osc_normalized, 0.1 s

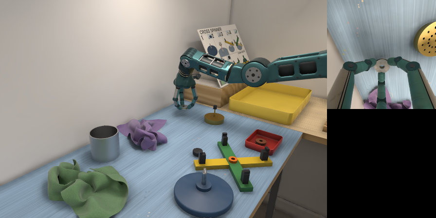R 722 -29 50, 0 0 -100, -74 67 0, 32, tips 0 -23 153, 22 12 152, -21 12 152. Camera 166 890 487, 54 -74 -39, -81 -59 0

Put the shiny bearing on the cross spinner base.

[0.001, 0.000, 0.078, 0.000, 0.000, 0.000, 0.77, 0.000, 0.000, 0.000, 0.000, 0.000, 0.000, 0.000, 0.000, 0.000]
